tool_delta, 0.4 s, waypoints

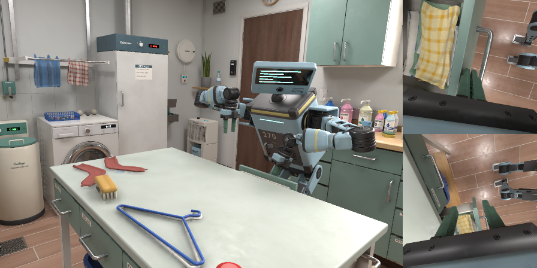R 167 298 1612, -1 100 1, 76 0 65, 50. L 381 491 1398, -33 94 4, 75 23 62, 2. Base. Camera 1300, 1 20 98, 100 -3 0

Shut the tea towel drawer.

R500500500499500500500 L497465510513500503504 B500500500
